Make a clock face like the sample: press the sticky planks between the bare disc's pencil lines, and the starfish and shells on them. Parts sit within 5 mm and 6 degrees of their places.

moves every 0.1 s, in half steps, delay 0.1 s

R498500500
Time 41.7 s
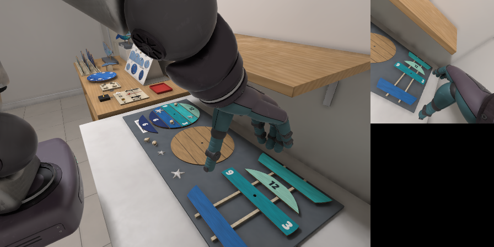C531 R523555318500600500587500550096t515488623i521606624m504606625r487607622l472604602e426467328

B499505500
B497518500
R498498502 B495534500
B493547501
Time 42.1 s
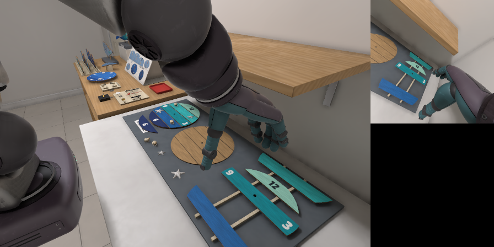C531 R520556321500600500587500550096t515488623i521606624m504606625r487607622l472604602e424467331

B492552501
B492548501
B494537500
B496521500
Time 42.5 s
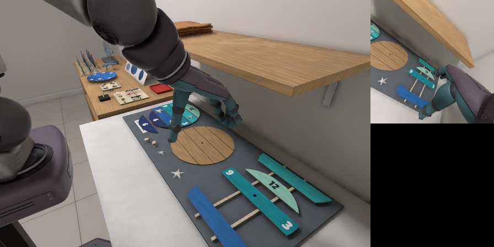C531 R506555339500600500586500550096t515488623i521606624m504606625r487607622l472604602e411467347

hold
hold
hold
hold
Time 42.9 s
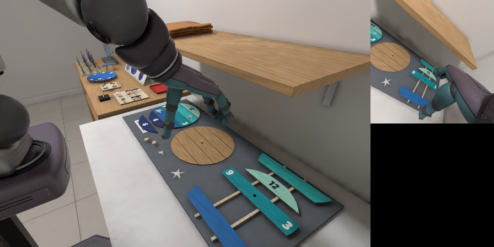C531 R505555340500600500586500550096t515488623i521606624m504606625r487607622l472604602e408467351

hold
hold
hold
hold
hold
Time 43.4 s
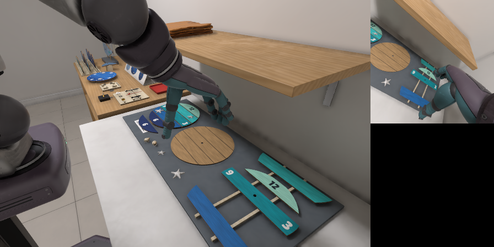C531 R505555340500600500586500550096t515488623i521606624m504606625r487607622l472604602e408467351

Ri499500500m500493500r500499500
Ri497500500m500467494r500480501l501492504
Ri495500500m501445473r501448487l503463506
Rm502450457r502438457l507439486
Ri497500500m502474462r502460447l506448460
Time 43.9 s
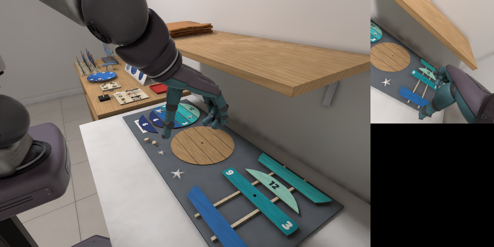C531 R505555340500600500586500550079t515488623i517605624m505559608r488566616l474578609e408467351

Rl504475456
Rm500498493r501499488l500497472
Rm500499494r500500498l500500492
Rt500505501i500491501r500500497l500501496
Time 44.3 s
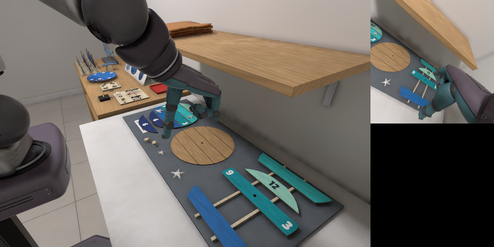C531 R505555340500600500586500550072t515488623i515605624m506543578r490540569l478539562e408467351

R500500498t500512501i500484500
R503500497t500514501i500485497
R508500491t500512497i500486487
R513498486t500510492i501490485
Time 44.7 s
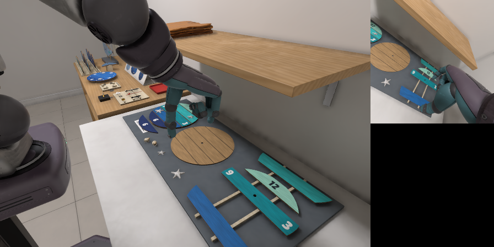C531 R505555340500600500586500550049t515501624i515587622m506543574r490540566l478539560e408467351

R518498481t500512484i500497493
R523500478t501509489i500501500
R528512475t500506501i501493496m500500499r500500498l501500499
R528536473t499498501i500498496m500501500r500501500l501500500
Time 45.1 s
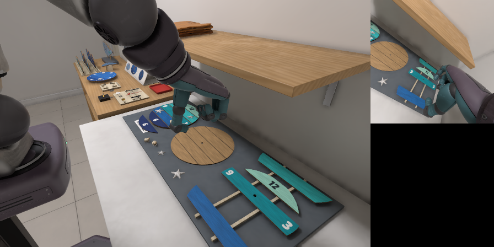C531 R508556337500600500586500550033t516515611i516581613m506543574r490540566l478539560e412467352

R528600473t499501498i499500501
R527668477t500500493i499503500m500500501r500500501
R525730479t500500496
R521754480t500500498
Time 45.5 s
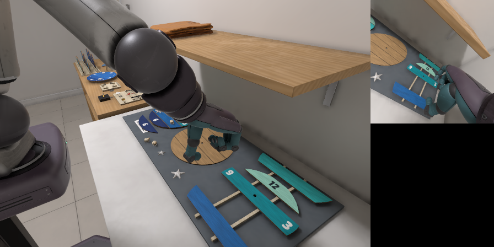C531 R514574333500600500586500551031t515515609i515579610m506544574r490540566l479539560e426471353

R510730484t500500499i500500499
R502680490
R497606495e568554467
R498550500
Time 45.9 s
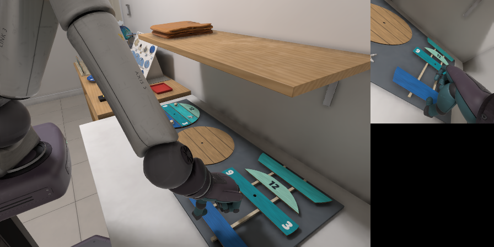C531 R516611331499600500586501550031t515515608i516579608m506543575r490540567l479539560e454486348

hold
hold
R498498500
hold
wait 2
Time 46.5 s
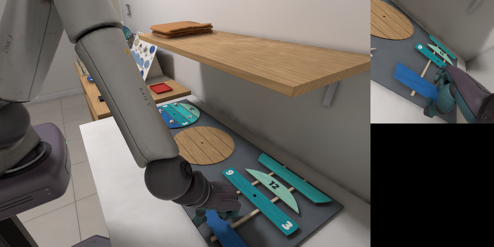C531 R516615331500600500586500550031t515515607i516579608m506543575r490540567l479539560e458489345

hold
R498498500
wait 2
R498504500
R498512500500502500500
R500522498
R500526498
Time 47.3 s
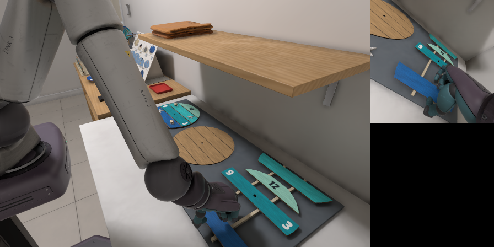C531 R516616331500600500587500550031t515515607i516579608m506543575r490540567l479539560e459490345

R500524498
R498520500
R498512500
R498508500
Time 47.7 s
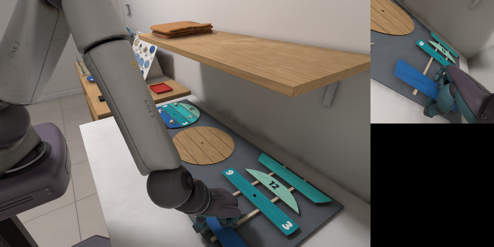C531 R516620330500600500587500550031t515515607i516579608m506543575r490540567l479539560e461492344

hold
hold
hold
Rt501504499i501495499
hold
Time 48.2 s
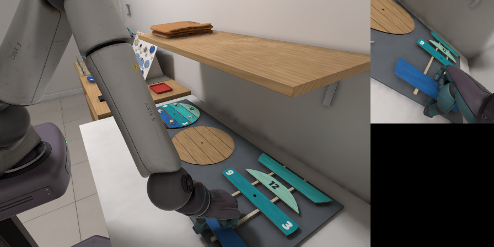C531 R516621330500600500587500550031t515516607i516578608m506543575r490540567l479539560e462493344

Ri501495500
Rt501504499i501495500
Rt500501500i500499500m500500499r500500499
Rt500502499i500499499m500500497r500500497l500500498
hold
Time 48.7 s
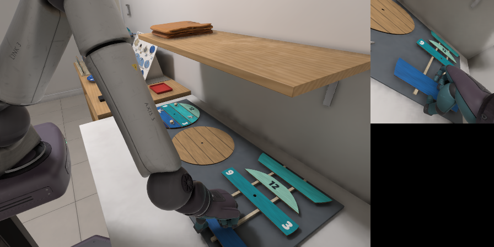C531 R516621330500600500587500550025t516519607i517574608m506543574r490540566l479539560e462493344

Ri500497499m500500497r500500497l500500497
Rm500500497r500500497
Rm500500497r500501498l500501498
Rr500501498
hold
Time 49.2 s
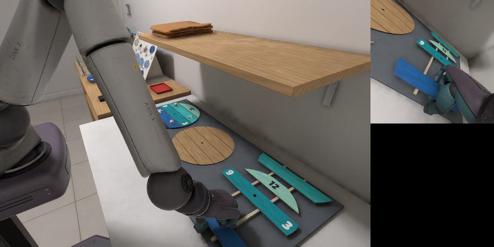C531 R516621330500600500587500550024t516520606i516574607m506544569r490540562l479540556e462493344

R498498500
R498492500
R498482500
R497468503
R496460509
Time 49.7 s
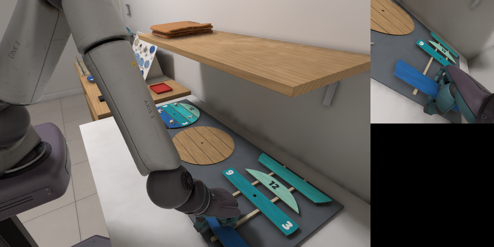C531 R516619330500600500587500549024t517520606i516574607m506543569r490541561l478541555e461493344

R494456529
R489458553
R483468588500502500500
R480480612
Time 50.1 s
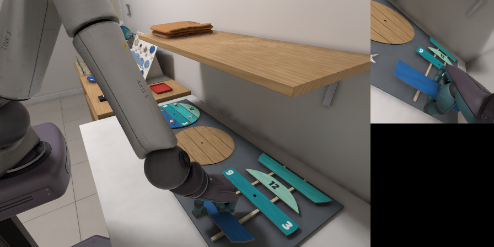C531 R515612336500600500587500549024t517520606i516574607m506543569r490541561l478541555e456487347

R476492632500502500500
R475496638500502500500
R474498642
R474498642500502500500
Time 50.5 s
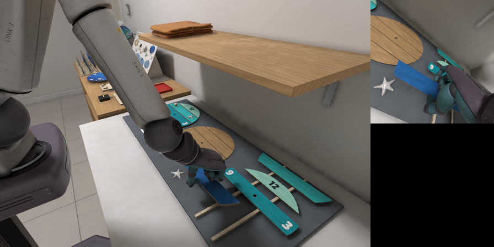C531 R512611358500600500588500548024t517520606i516574607m506543569r490541561l478541555e450483356

R475500640500502500500
R475502640500504500500
R475506640
R475512638
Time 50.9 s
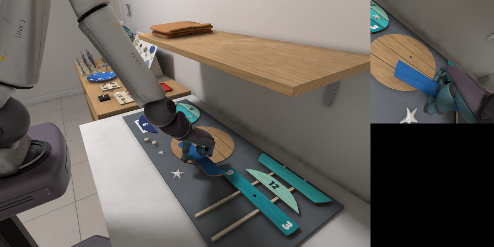C531 R508611383500600500588500547024t517520606i516574607m506543569r490541561l478541555e445481366

R478516622500502498500
R483518601
R487516569
R492512539502502500500
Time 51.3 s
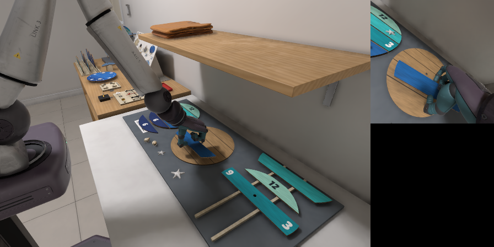C531 R505614403500600500589500546024t517520606i516574607m506543569r490541561l478541555e440484382

hold
R499502504
hold
hold
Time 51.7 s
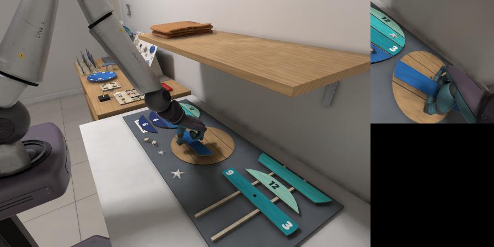C531 R504615407500600500589500545024t517520606i516574607m506543569r490541561l478541555e440486386

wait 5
R499498496
hold
hold
R500500498
hold
hold
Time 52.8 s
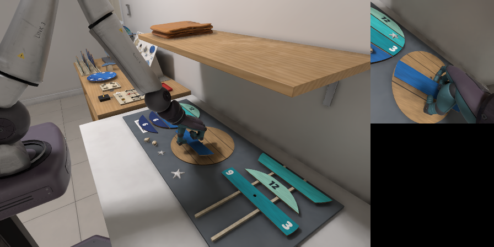C531 R504615407500600500589500545024t517520606i516574607m506543569r490541561l478541555e440486386

hold
R498506498
R497512497
R497520497
R497524497
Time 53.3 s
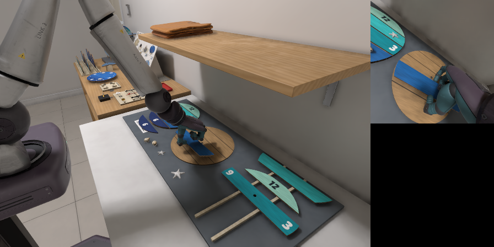C531 R504616407500600500589500545024t517520606i516574607m506543569r490541561l478541555e440487387

R497524497498498500500
R498518498
R498512500
R498508498t499501500
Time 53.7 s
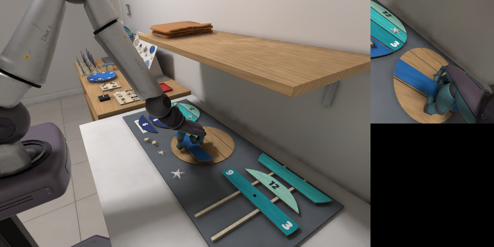C531 R504620406500600499589500546024t517520606i516574607m506543569r490541561l478541555e442490390

R498504498i500499500
R498500498t500499500i500501500
Rt499497501i499504500
Rt500496501
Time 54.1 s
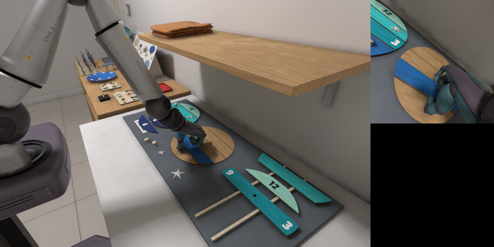C531 R504621406500600499589500546024t516520607i516574607m506543569r490541561l478541555e442491391

Ri500503500m500500502r500500502l500500501
Rt500499500m500500504l500500502
Ri500501500m500500504r500500502
Rm500500503r500500502l500500502
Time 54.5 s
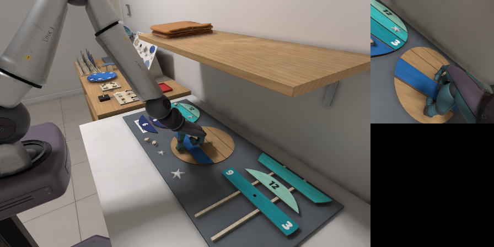C531 R504621407500600499589500546030t516516608i516578608m506543571r490541562l478540556e442491391

Rm500500502r500500502
Rr500500502
Rl500499501
Rr500500501
hold
Rl501499501
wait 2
R500494498
R500488498t501503499i501494500
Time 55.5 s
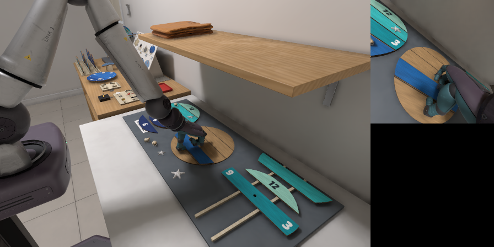C531 R504621407500600499589500546030t516516607i516578607m506543574r490541566l479539560e442491391

Rt501506500i500499500
Rt500506499i500494499m500500499r500500499l500500498
Rt500504500i500495500m500500501r500499500l500500499
Rm500500501
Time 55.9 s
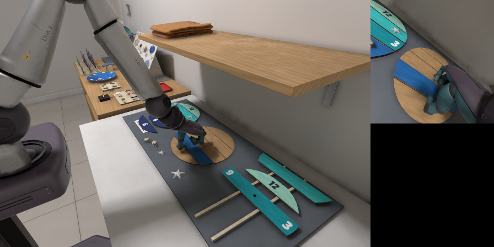C531 R504620406500600499589500546024t517521607i516575607m506543574r490541566l479539559e441489390

Ri501496501r500500501l500500501
Rt500501499i500497500
Rt500503500
Rt500501499i500498499m500500499
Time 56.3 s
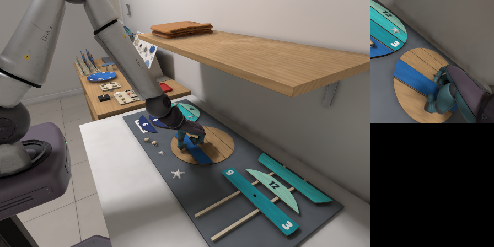C531 R504620407500600499589500546018t516523607i517569608m506543575r490540566l479539560e441489390

R498498498t501505498i501493497m500500497r500500498l500501498
Rt500501499i500498499m500500499r500500499l501500500
R498504498t501505499i501495499m500500498r500500498l501500498e498508510
R500512498t500499502i499503502m500500502r500500501l500500501
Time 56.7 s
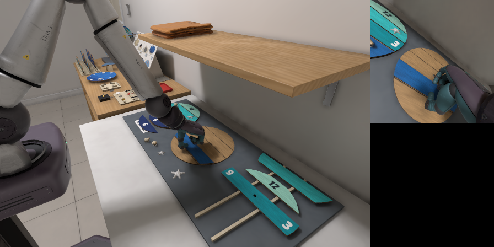C531 R504620406500600499589500546012t517527605i518564606m506543572r490540565l479539559e441489390

R500518498t500499501
R500520498t500498501i499504501
R498522498
R498524498i499504502
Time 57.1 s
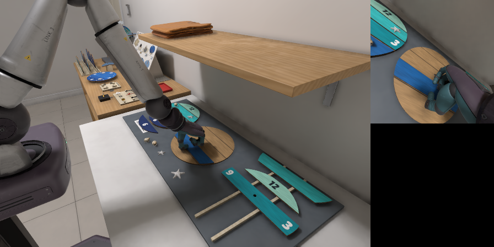C531 R504621407501600500589500546012t517527605i518565606m506543574r490540566l478539559e442491392

Ri499504503
Ri499504503
R498522498500500502500t501498503i499505504
hold
Ri499506505
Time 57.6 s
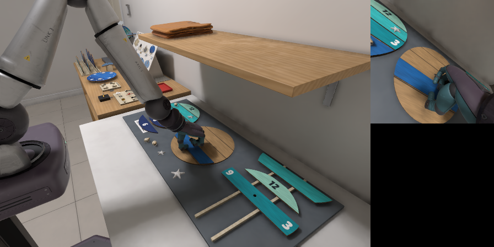C531 R504621407501600500589499546012t517527604i518565605m506543574r490540566l478539560e442492392

Rt501498504
R498518498i498507506
R498508498t501497504
R499492496t501496504i498508505
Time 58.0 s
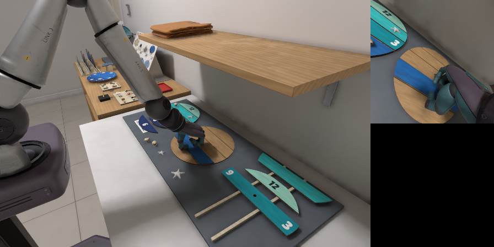C531 R504621407501600501589499546012t517527605i518565606m506543574r490540566l478539560e442491392

R497472493t501496504i498509505
R496454481t500486504i497521503
R492442460t498489500i498516500
R490448430t498493498i500504497
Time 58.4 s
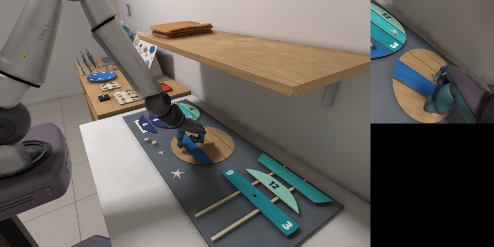C531 R504616405500600500589500546029t518518610i515581611m506543574r490540566l478539560e440488388

R490466402500498500500i501496497
R498484385i501495498e516478426
R510494377t500501499e527488428
R528496377500498500500e536498428
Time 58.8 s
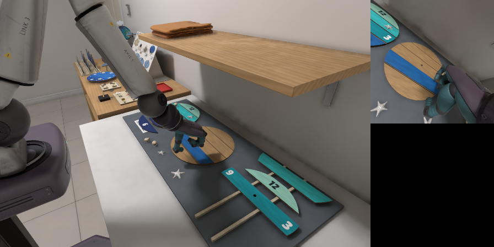C531 R503611389500600500589500546032t516514608i516580608m506543574r490540566l478539560e439481375

R548498379500496500500i500499500e544508428
R571500386e551518431
R594502393e559530441
R615504400500498500500e567542453
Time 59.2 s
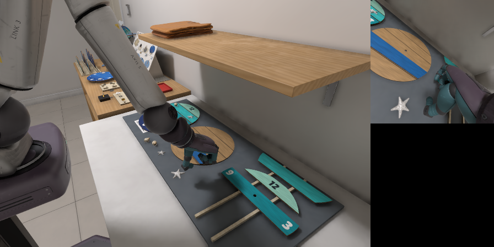C531 R512611369500600500588500548031t516515607i516579608m506543574r490540566l478539560e446482363

R635508404500498500500e577558465
R637512414500496500500
R628516427
R599514445
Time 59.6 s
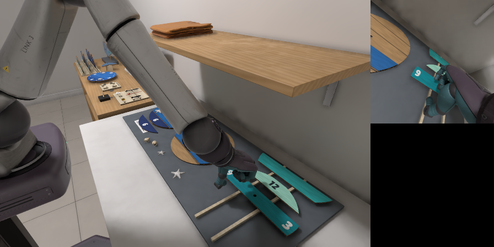C531 R534612353500600500587500549031t516515607i516579608m506543574r490540566l478539560e459490356

R564512467
R534506483
hold
hold
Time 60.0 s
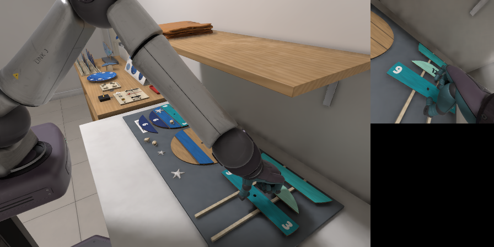C531 R546614347500600500587500550031t516515607i516579608m506543574r490540566l478539560e467499354

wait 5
R498500500
hold
R498508500
R498514502
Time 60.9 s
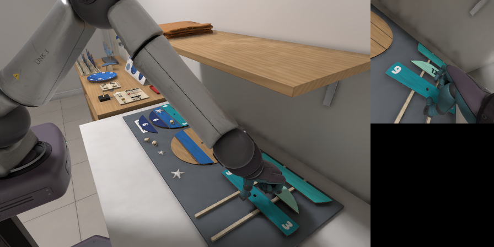C531 R546615347500600500587500550031t516515607i516579608m506543574r490540566l478539560e467500354

R498522502
R498526502
R498524500
R498520500
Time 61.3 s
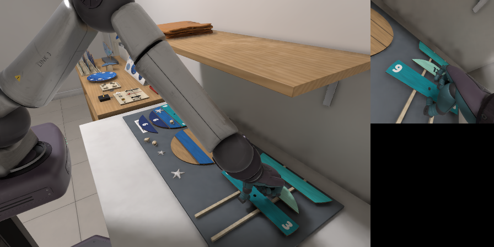C531 R546618347500600500587500550031t516515607i516579608m506543574r490540566l478539560e469501354

R498512500
R498508500
hold
hold
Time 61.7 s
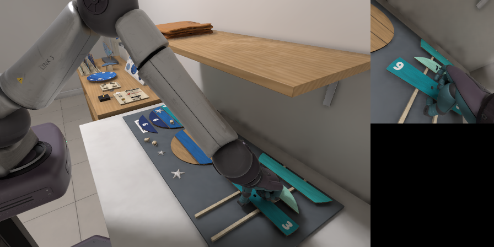C531 R546621347500600500587500550031t516515607i516579608m506543574r490540566l478539560e470503353

hold
Rt501504499i501495499
hold
Rt501505500i501495500
Rt500502500i499500500
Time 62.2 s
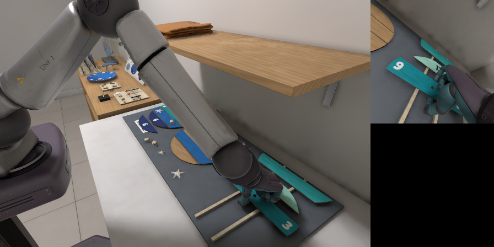C531 R546621347500600500587500550026t517518607i516575607m506543574r490540566l478539560e470503353

Ri500498499m500500499r500500499l500500499
Rm500500497r500500497l501500497
hold
Rt500502499m500500497r500500497l501500497
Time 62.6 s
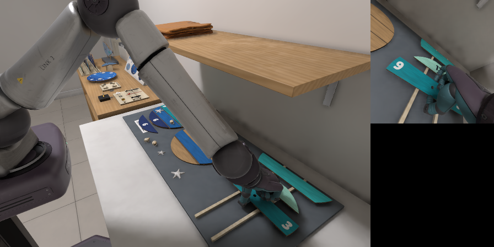C531 R546621347500600500587500550025t517519607i516575607m506543573r490540565l479539558e470503353

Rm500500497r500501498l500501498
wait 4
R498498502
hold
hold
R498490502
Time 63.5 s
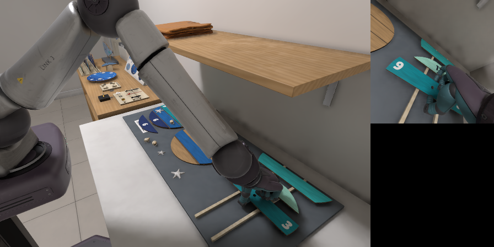C531 R546621348500600500587500550025t516519606i516574607m506543569r490541561l479540555e470503353

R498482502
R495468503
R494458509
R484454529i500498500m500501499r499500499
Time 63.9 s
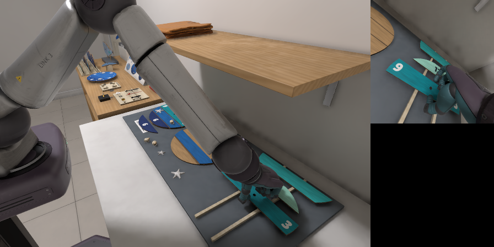C531 R546618348500600500587500550023t517520606i517573607m506543569r490541561l479540555e469502354

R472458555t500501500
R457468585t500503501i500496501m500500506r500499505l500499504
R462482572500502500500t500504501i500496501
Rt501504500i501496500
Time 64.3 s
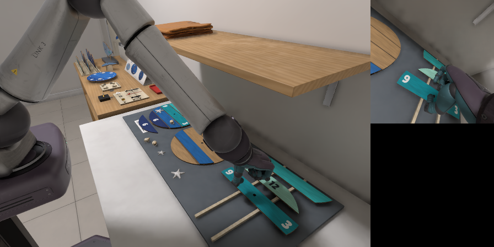C531 R541611358500600500587500550020t516522606i517570607m506543572r490540564l479539557e463495358

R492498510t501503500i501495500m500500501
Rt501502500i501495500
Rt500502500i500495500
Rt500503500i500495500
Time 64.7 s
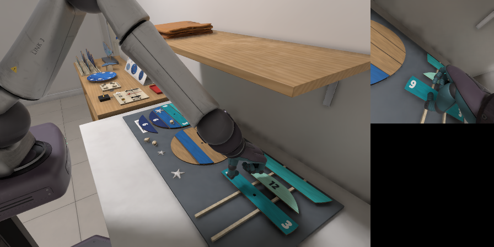C531 R539611361500600500587500549013t518526607i518564608m506543574r490540566l479539559e461493361

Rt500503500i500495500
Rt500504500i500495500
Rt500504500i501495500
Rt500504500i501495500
